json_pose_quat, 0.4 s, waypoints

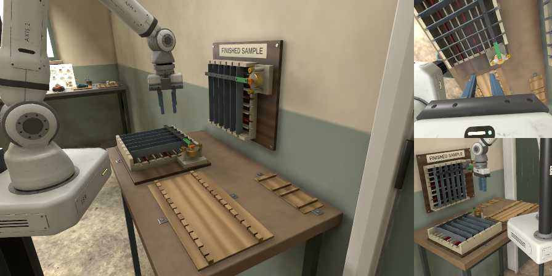R 373 244 214, 2 1 -100, 99 15 2, 30. Base. Camera 493 -622 423, 1 94 -34, 100 -2 -3
{"arm": {"position": [0.373, 0.244, 0.214], "rotation": [0.004, 0.654, 0.757, 0.008], "gripper": 0.030}, "base": [0.000, 0.000, 0.000]}

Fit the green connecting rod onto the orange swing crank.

{"arm": {"position": [0.338, 0.210, 0.238], "rotation": [0.002, 0.721, 0.693, 0.003]}, "base": [0.001, 0.000, 0.000]}
